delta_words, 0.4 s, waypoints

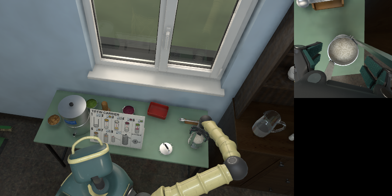R 463 1604 769, 1 100 0, 85 0 -53, 112. Base. Camera 1735, 3 82 57, 100 -4 0

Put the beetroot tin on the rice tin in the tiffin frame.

R left 10 up 129 away 5 tipaway 0 B500500500
